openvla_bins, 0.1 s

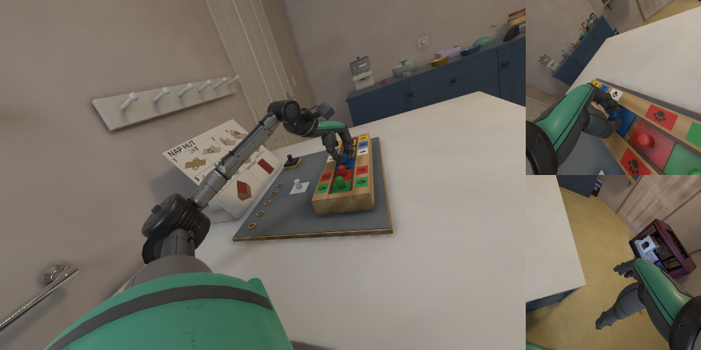R 278 -63 -63, 38 87 30, 87 -45 20, 96, tips 15 -12 123, 21 106 124, 4 106 125, -13 107 122, -28 104 102. L 220 -47 597, 47 81 36, -72 58 -38, 10, tips 15 -33 124, 24 -57 125, 7 -58 125, -10 -42 56, -22 -42 51. Base. Head 72 11. Camera 291, -38 -87 -30

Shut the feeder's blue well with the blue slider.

128 128 128 128 128 128 255 128 128 128 128 128 128 128 128 128 128 128 128 128 128 128 132 123 137 128 128 128 0 128 128 128 128 128 128 128 128 128 128 128 128 128 128 128 128 128 128 128 128
